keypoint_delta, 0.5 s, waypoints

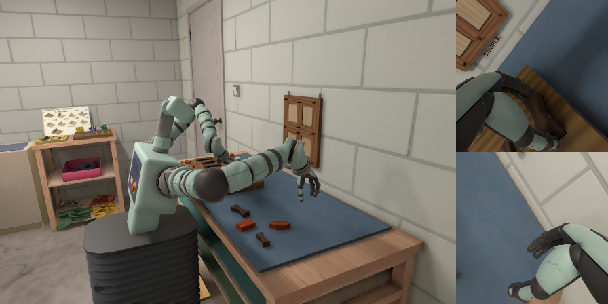R 261 419 924, 2 100 -4, 78 1 63, 50, tips 13 8 104, 17 70 106, 4 71 105. L 18 498 1310, 0 100 0, -95 0 -30, 62, tips 13 -2 105, 18 -77 105, 3 -78 105. Base. Camera 568, -1 27 96, 100 3 0

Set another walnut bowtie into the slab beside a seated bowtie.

R499500501505499502497499497t500500500i500500500 L500510500514500504486500496t501478499i499514500m500508500 B500500500
